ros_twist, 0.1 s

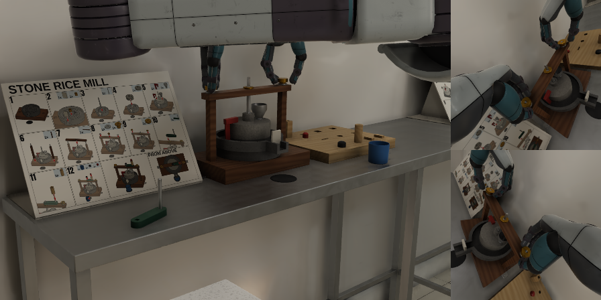R 735 -130 238, 1 -2 -100, 82 57 0, 29, tips 22 33 153, 34 83 155, 9 83 154. L 734 125 241, 0 0 -100, -83 56 0, 29, tips 21 -34 153, 34 -83 155, 9 -83 155. Base. Camera -373 957 419, 76 -60 -25, -62 -78 0

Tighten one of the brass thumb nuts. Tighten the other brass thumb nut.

right_twist: {linear: {x: 0.000, y: 0.000, z: 0.000}, angular: {x: 0.01, y: 0.03, z: 1.28}}
right_gripper: {position: 0.029}
right_thumb: {thumb_x: 0.000, thumb_y: 0.000, thumb_z: 0.000}
right_index: {index_x: 0.000, index_y: 0.000, index_z: 0.000}
right_middle: {middle_x: 0.000, middle_y: 0.000, middle_z: 0.000}
left_twist: {linear: {x: -0.001, y: -0.005, z: 0.001}, angular: {x: 0.00, y: -0.02, z: 1.27}}
left_gripper: {position: 0.030}
left_thumb: {thumb_x: 0.000, thumb_y: 0.000, thumb_z: 0.000}
left_index: {index_x: 0.000, index_y: 0.000, index_z: 0.000}
left_middle: {middle_x: 0.000, middle_y: 0.000, middle_z: 0.000}
cmd_vel: {linear: {x: 0.000, y: 0.000}, angular: {z: 0.00}}
